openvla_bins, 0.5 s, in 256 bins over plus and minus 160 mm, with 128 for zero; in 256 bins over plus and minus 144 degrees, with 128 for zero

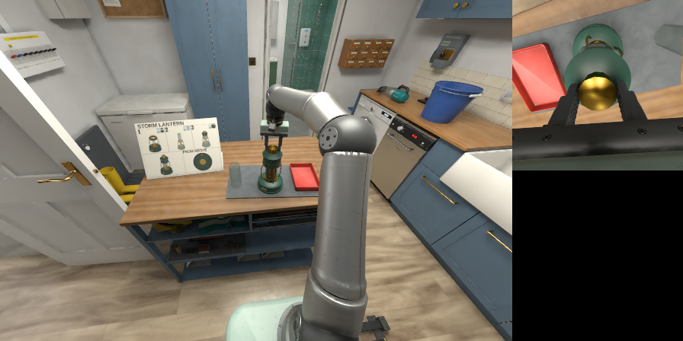R 74 -100 762, 0 75 67, -99 -8 9, 45. Camera 676, 0 -75 -67

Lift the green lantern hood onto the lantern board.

128 127 128 128 119 120 76
